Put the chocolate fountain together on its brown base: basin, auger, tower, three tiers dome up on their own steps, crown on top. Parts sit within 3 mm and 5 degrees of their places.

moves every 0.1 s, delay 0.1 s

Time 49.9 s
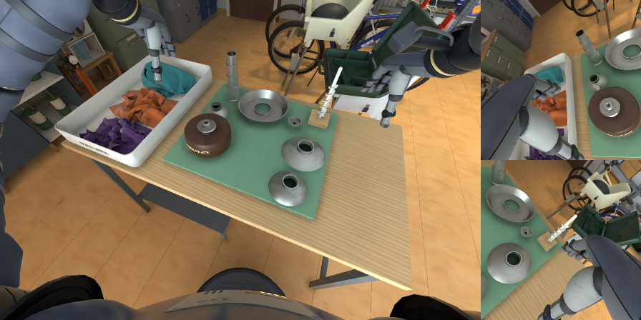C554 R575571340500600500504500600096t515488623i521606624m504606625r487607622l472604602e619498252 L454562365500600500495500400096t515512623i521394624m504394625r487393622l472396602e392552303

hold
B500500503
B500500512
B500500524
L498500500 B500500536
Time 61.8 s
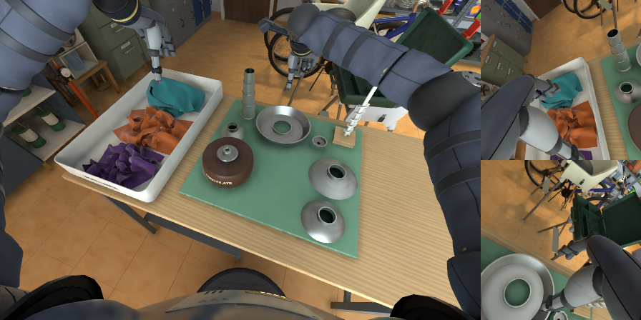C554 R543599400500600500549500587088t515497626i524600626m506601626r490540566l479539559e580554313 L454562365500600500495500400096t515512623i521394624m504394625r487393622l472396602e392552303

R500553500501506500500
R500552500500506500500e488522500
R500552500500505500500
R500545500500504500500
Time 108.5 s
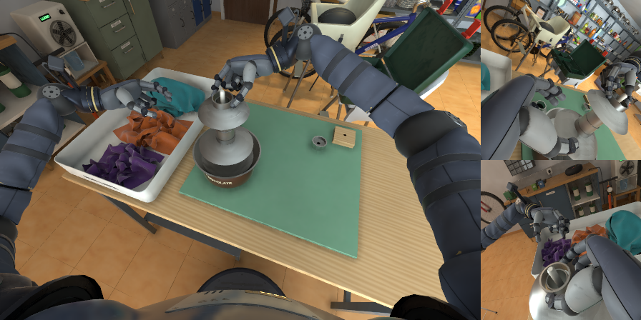C554 R490581353449556435421499561030t514516624i514578625m506545563r490542556l478542551e584569309 L446585356590532472470501405060t515491624i524416626m506416625r490460566l478461559e382593271

R500522499
R500524500
R500524500e498509498
R500521500e499507498
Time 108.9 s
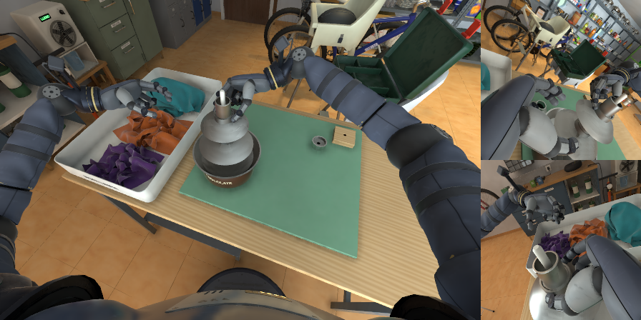C554 R490592353449556435421499561030t514516624i514578625m506545563r490542556l478542551e583574308 L446585356590532472470501405060t515491624i524416626m506416625r490460566l478461559e382593271

R501514500
R500506500
R500500500
hold
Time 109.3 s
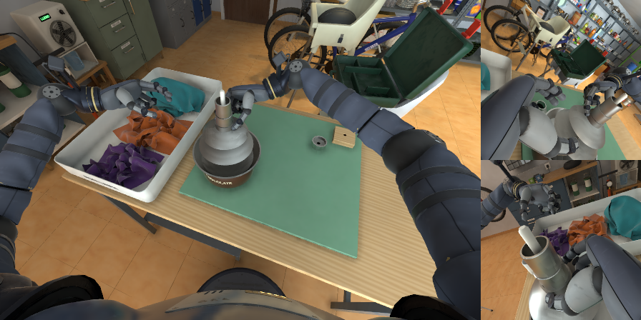C554 R490596353449556435421499561030t514516624i514578625m506545563r490542556l478542551e583575308 L446585356590532472470501405060t515491624i524416626m506416625r490460566l478461559e382593271

hold
Rt501511499i502488499
Rt499500500i500500501
Rt500498500i500501500
Rt500498500i500502500
Rt500497500i500503499
Rt500492500i500507500m500499503r500499502l500499501
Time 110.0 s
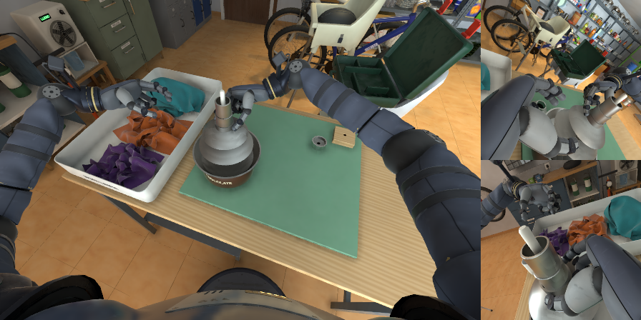C554 R490596353449556435421499561034t515514624i514580626m506545563r490542556l478542551e583575308 L446585356590532472470501405060t515491624i524416626m506416625r490460566l478461559e382593271

Ri500507500m500499507r500497503l501497503
Rm500498507r500499506l500499504
Ri501502500m500499507r500499504l500499503
Rm500500505r500500504l500499506
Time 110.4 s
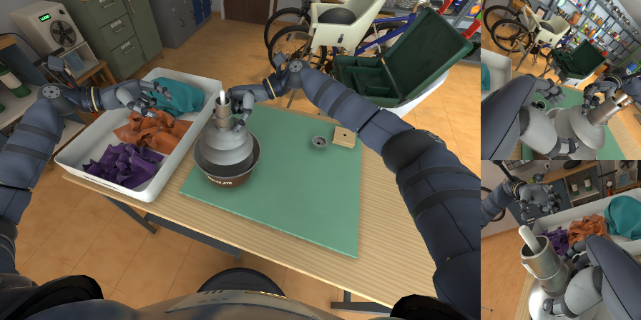C554 R490596353449556435421499561044t514506625i514587626m506543570r490540561l478540554e583575308 L446585356590532472470501405060t515491624i524416626m506416625r490460566l478461559e382593271

R503497504
R509490511r500500502
R515485518m500500501r500500502
R518484521r500500502
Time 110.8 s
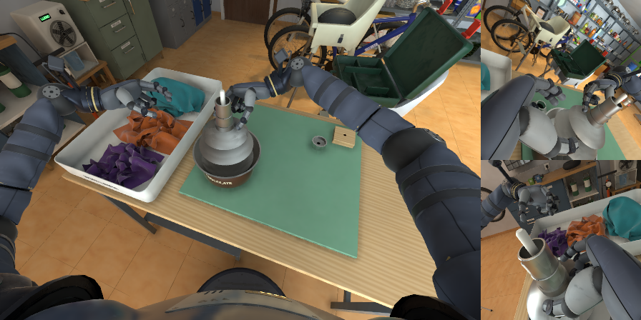C554 R492594356449556435421499561045t515506624i515588626m506544574r490540564l478539559e582573309 L446585356590532472470501405060t515491624i524416626m506416625r490460566l478461559e382593271

R521491521500503500500
R523505519500507500500
R529519518500511500500
R534529519500515500500e522512488
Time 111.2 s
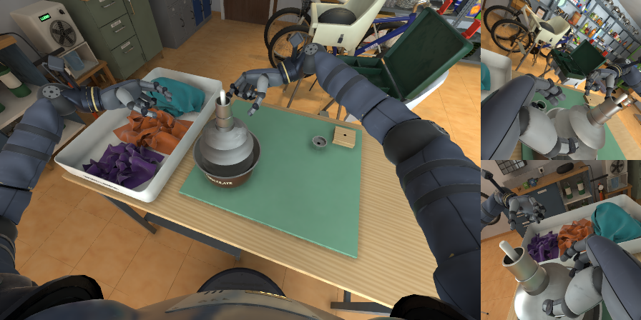C554 R500592364446556437424499565045t515506624i515588626m506543574r490540565l478539559e582571309 L446586356590532472470501405060t515491624i524416626m506416625r490460566l478461559e382593271

R537535520500517500500e524513485
R537537520500518500500
R533536520500518499500
R527534521500519499500
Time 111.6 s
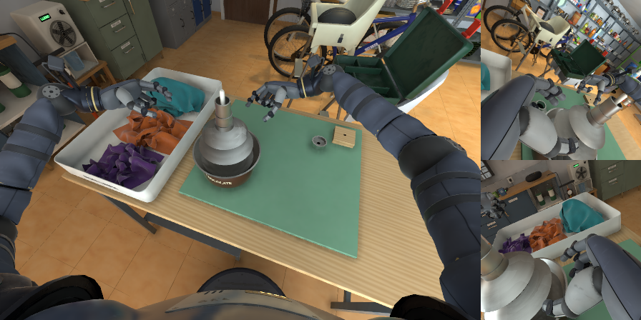C554 R515606373433556452442499581045t515506624i515588626m506543574r490540565l478539559e591577304 L446585356590532472470501405060t515491624i524416626m506416625r490460566l478461559e382593271

R518532521500519500500
R506528520500519500500
R492523519500519499500
R478517517500519499500
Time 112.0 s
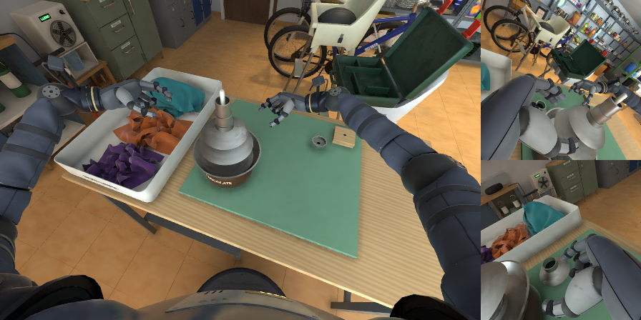C554 R523620383422556473467500594045t515506624i515588626m506543574r490540565l478539559e593584299 L446585356590532472470501405060t515491624i524416626m506416625r490460566l478461559e382593271

R466514516501518499500e489500506
R457515515501517499500e482494512
R460515512500514500500e478494514
R471516507500508500500e479500509
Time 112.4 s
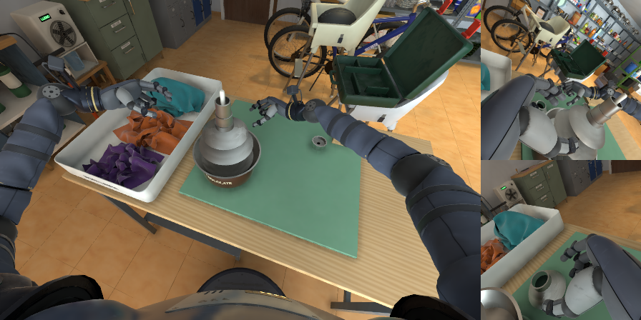C554 R507628392418557496496500600045t515506624i515588626m506543574r490540565l478539559e586584303 L446585356590532472470501405060t515491624i524416626m506416625r490460566l478461559e382593271

R484512503e486502505
R493506500500501500500
hold
hold
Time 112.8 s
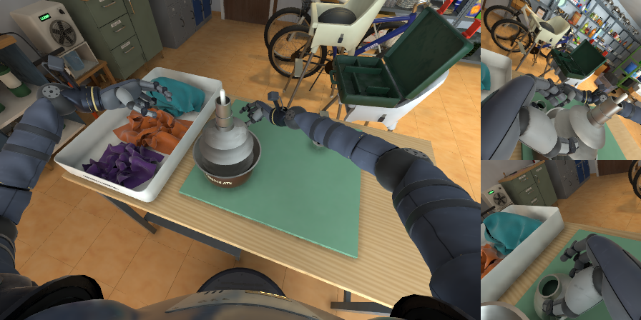C554 R501632394418557501501500600045t515506624i515588626m506543574r490540565l478539559e582584304 L446585356590532472470501405060t515491624i524416626m506416625r490460566l478461559e382593271

hold
R495508500
R490515500t500506500i500494500m500500499r500501500
R486519500t500503500i500498500m500501500r500500501
